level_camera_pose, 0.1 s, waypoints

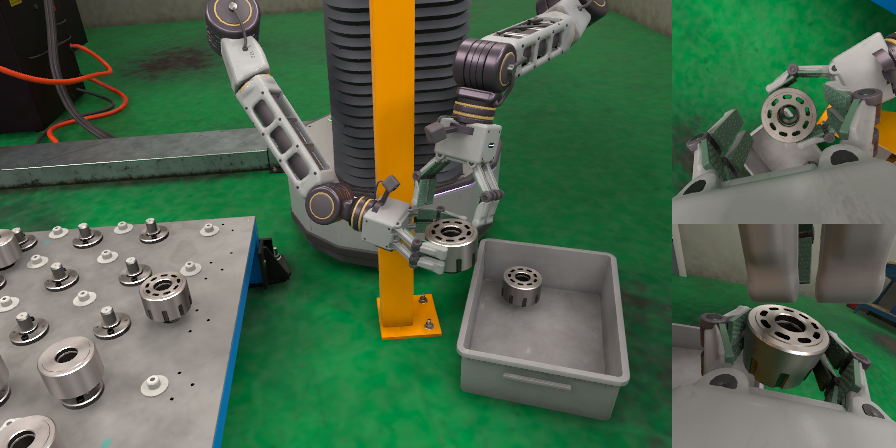R 155 550 797, 87 13 -47, -47 0 -88, 87. L 155 482 791, -22 94 -25, -75 0 66, 99. Camera 901, -4 53 85, 100 7 0
R539638449587513453453500412087 L539620448478594475425500566099

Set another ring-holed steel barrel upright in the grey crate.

R539637449587513452452500412078 L537629447478594475425500566099
